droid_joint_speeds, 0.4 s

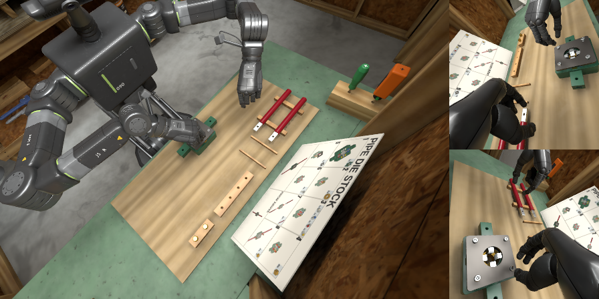R joints 109 38 -87 116 79 -60 33, 474 -24 106, 3 3 -100, 64 77 4, 14, tips 15 30 124, 24 60 125, 6 59 125, -10 41 61, -21 40 56. L joints 97 55 -68 99 100 -73 -15, 528 196 130, 0 0 -100, -50 87 0, 19, tips 15 -23 124, 15 -71 126, 6 -43 74, -10 -40 66, -22 -39 60. Torso joints 166. Base. Camera 819 -164 742, -33 25 -91, 76 64 -10

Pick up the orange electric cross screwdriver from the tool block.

[0.00, 0.00, 0.01, 0.00, 0.01, -0.01, 0.00, 0.84, 0.001, 0.004, 0.000, 0.000, 0.000, 0.000, 0.000, 0.000, 0.000, 0.000, 0.000, 0.008, 0.000, 0.000, 0.003, 0.00, 0.00, 0.00, 0.00, 0.00, 0.00, 0.00, 0.80, 0.000, 0.000, 0.000, 0.000, 0.000, 0.000, 0.000, 0.000, 0.000, 0.000, 0.000, 0.000, 0.000, 0.000, 0.000, 0.000, 0.000, 0.000, 0.000]
